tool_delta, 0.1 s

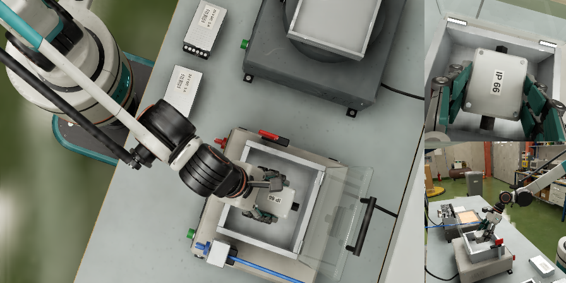R 121 1012 -1, 55 81 -19, -33 0 -94, 70. Camera 1216, -1 99 12, 100 1 0

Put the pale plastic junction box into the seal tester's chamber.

R480501528500500500488
